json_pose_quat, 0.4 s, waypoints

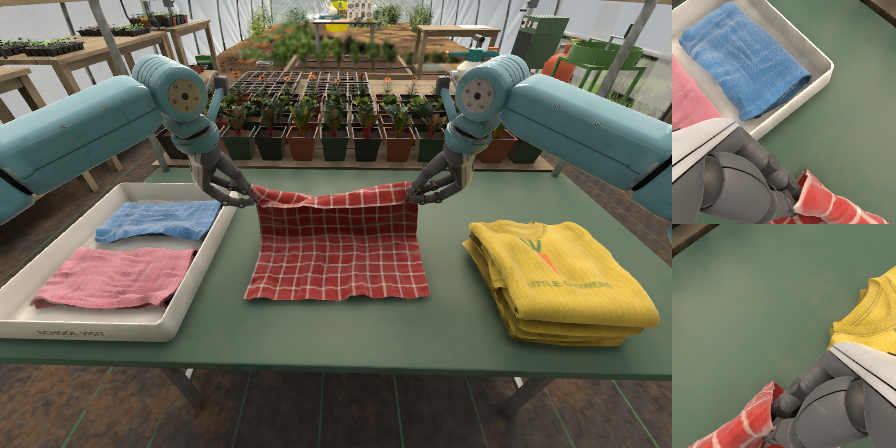R 665 -153 140, 17 66 -74, 14 -76 -64, 0, tips 14 41 125, 21 48 125, 5 45 123. L 664 165 140, 17 -65 -74, -14 -76 64, 0, tips 12 -45 124, 22 -47 125, 2 -49 125. Base. Head 0 40. Camera 206 0 450, 77 0 -64, 0 -100 0
{"right": {"position": [0.665, -0.153, 0.140], "rotation": [0.348, -0.931, -0.035, -0.105], "gripper": 0.000, "thumb": [0.014, 0.041, 0.125], "index": [0.021, 0.048, 0.125], "middle": [0.005, 0.045, 0.123]}, "left": {"position": [0.664, 0.165, 0.140], "rotation": [0.345, 0.932, -0.037, 0.106], "gripper": 0.000, "thumb": [0.012, -0.045, 0.124], "index": [0.022, -0.047, 0.125], "middle": [0.002, -0.049, 0.125]}, "base": [0.000, 0.000, 0.000], "head": [0.000, 0.699]}

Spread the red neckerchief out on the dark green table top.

{"right": {"position": [0.620, -0.152, 0.115], "rotation": [0.343, -0.937, -0.021, -0.065], "thumb": [0.019, 0.075, 0.108], "index": [0.018, 0.026, 0.113], "middle": [0.005, 0.038, 0.119]}, "left": {"position": [0.619, 0.165, 0.115], "rotation": [0.343, 0.937, -0.022, 0.065], "thumb": [0.019, -0.076, 0.108], "index": [0.018, -0.027, 0.114], "middle": [0.005, -0.039, 0.119]}}
